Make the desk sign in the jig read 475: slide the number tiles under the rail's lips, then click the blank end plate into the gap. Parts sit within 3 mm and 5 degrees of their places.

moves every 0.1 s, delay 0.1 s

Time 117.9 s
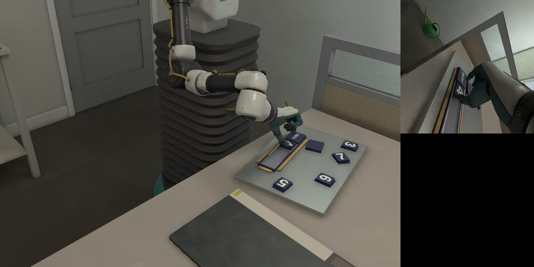C531 R569655504547588496556474579027t516517625i515576626m507544574r490540566l478539559e486620547

R508488498499506501500t503498500
R513491496499509502500t495502500
R520495493498512503500t493503500
R525497491497515505500
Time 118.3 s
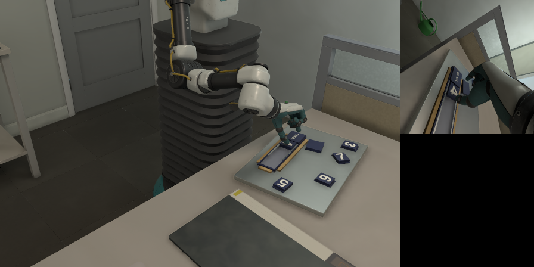C531 R571651502545589492562475574030t521514625i515576626m507544574r490540566l478539559e488621547

R527498490497516505500
R528498489497517505500
R529497488497518506500
R530498488498518506500
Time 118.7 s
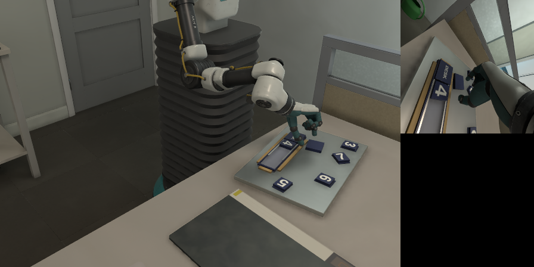C531 R582651497536591480579482559027t515517625i515576626m507544574r490540566l478539559e500622552

R530497488498518506500
R530498488498518506500
R528498488499518506500
R525498489499516506500
